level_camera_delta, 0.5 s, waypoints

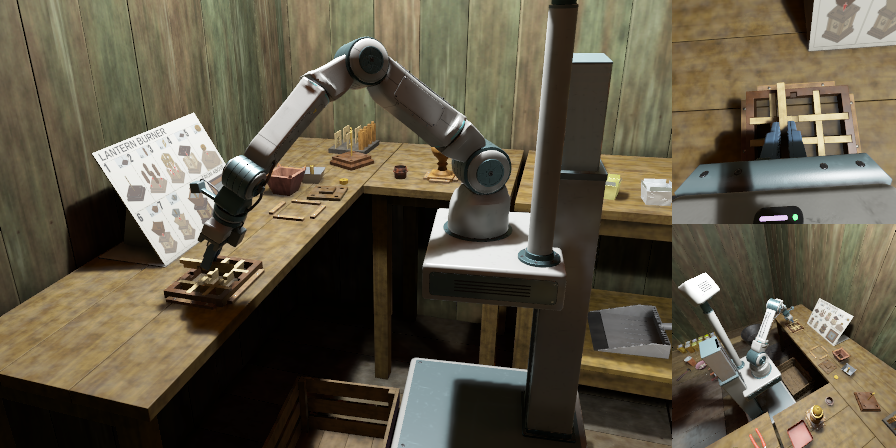R -296 572 1194, -45 88 15, 32 0 95, 10. Base. Camera 637, -1 38 92, 100 4 0

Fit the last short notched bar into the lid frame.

R508523519500503500490 B500500500
